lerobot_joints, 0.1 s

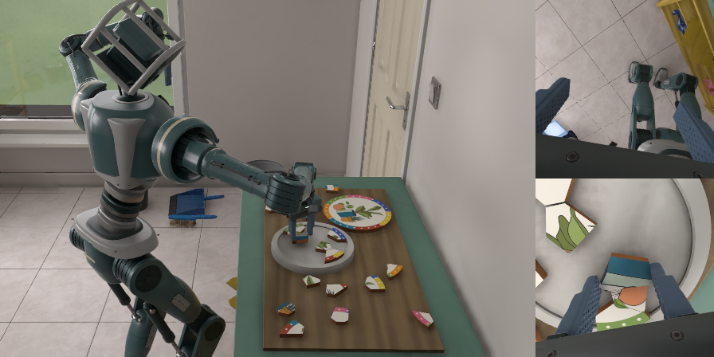R joints 63 85 -83 120 -102 74 140, 337 -384 69, 1 0 -100, -97 25 -1, 52. L joints 143 67 -106 114 -57 110 -129, 329 301 399, 0 -1 -100, 0 -100 1, 110. Torso joints 388. Base. Camera -791 -1342 1033, 63 62 -47, 70 -71 1
{"right_j1.pos": 62.6, "right_j2.pos": 85.2, "right_j3.pos": -82.7, "right_j4.pos": 119.6, "right_j5.pos": -102.5, "right_j6.pos": 73.7, "right_j7.pos": 140.3, "right_grip.pos": 48, "left_j1.pos": 142.6, "left_j2.pos": 66.6, "left_j3.pos": -106.5, "left_j4.pos": 114.2, "left_j5.pos": -57.2, "left_j6.pos": 110.2, "left_j7.pos": -129.4, "left_grip.pos": 100, "t1.pos": 387.9, "forward.pos": 0.0, "left.pos": 0.0, "turn_left.pos": 0.0}

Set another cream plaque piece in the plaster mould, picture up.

{"right_j1.pos": 62.1, "right_j2.pos": 85.1, "right_j3.pos": -82.9, "right_j4.pos": 119.3, "right_j5.pos": -102.9, "right_j6.pos": 73.1, "right_j7.pos": 140.3, "right_grip.pos": 41, "left_j1.pos": 142.6, "left_j2.pos": 66.6, "left_j3.pos": -106.5, "left_j4.pos": 114.2, "left_j5.pos": -57.2, "left_j6.pos": 110.2, "left_j7.pos": -129.4, "left_grip.pos": 100, "t1.pos": 387.9, "forward.pos": -0.2, "left.pos": -0.1, "turn_left.pos": 0.0}
